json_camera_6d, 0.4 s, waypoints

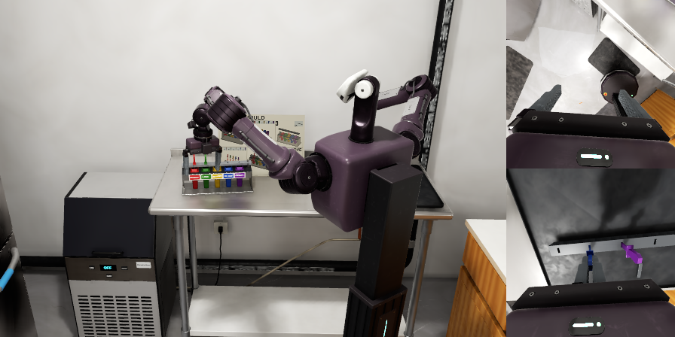R 481 -30 2291, -1 91 42, 100 2 -3, 6. L -185 3 1833, -6 91 41, 88 -14 46, 110. Base. Camera 1067, 0 -91 -42
{"right": {"position": [0.481, -0.030, 2.291], "rotation": [0.040, -0.423, 0.905, 0.999, 0.023, -0.033], "gripper": 0.006}, "left": {"position": [-0.185, 0.003, 1.833], "rotation": [-0.474, -0.387, 0.791, 0.878, -0.144, 0.456], "gripper": 0.110}, "base": [0.000, 0.000, 0.000]}

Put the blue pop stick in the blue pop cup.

{"right": {"position": [0.465, -0.168, 2.244], "rotation": [0.353, -0.396, 0.847, 0.935, 0.152, -0.319], "gripper": 0.000}, "left": {"position": [-0.184, 0.003, 1.832], "rotation": [-0.472, -0.389, 0.791, 0.879, -0.143, 0.455], "gripper": 0.110}, "base": [0.000, 0.000, 0.000]}
